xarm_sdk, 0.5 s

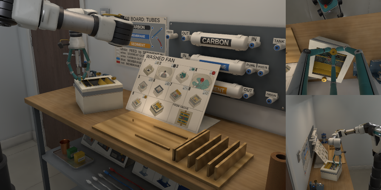R 474 -122 157, 0 -1 -100, 83 56 0, 20, tips 0 -16 199, 15 9 199, -14 9 199. Base. Camera -600 -951 513, 86 39 -32, 41 -91 -1
arm.set_servo_cartesian([473.8, -121.5, 157.3, -179.8, 0.3, 124.0])
arm.set_gripper_position(98)
arm.move_thumb(0.0, -15.8, 199.1)
arm.move_index(14.6, 8.9, 199.4)
arm.move_middle(-14.1, 8.7, 199.2)
base.move(0.0, 0.0, 0.0)

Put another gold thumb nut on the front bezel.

arm.set_servo_cartesian([473.7, -120.8, 153.3, -179.9, 0.2, 124.0])
arm.set_gripper_position(26)
arm.move_thumb(0.0, -7.7, 196.5)
arm.move_index(3.8, 2.1, 195.5)
arm.move_middle(-4.1, 1.9, 195.3)
base.move(-0.1, 0.0, 0.0)
